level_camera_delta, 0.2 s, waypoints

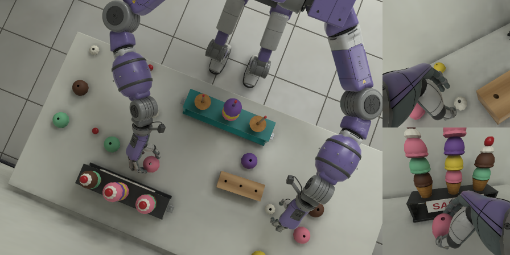R -147 1436 71, 38 82 -43, -74 -1 -68, 50, tips 15 14 124, 24 78 125, 7 79 125, -10 40 60. L 293 1450 -95, -16 98 7, 37 0 93, 46, tips 15 -16 124, 24 -77 125, 6 -77 125, -10 -40 67. Base. Camera 2256, 0 99 13, 100 0 0

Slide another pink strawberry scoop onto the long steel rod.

R529462519500482499485t501512499i499494499m500494499r500500498 L500500500500500500500t500500500i500501500m500500500r500500500 B500500500
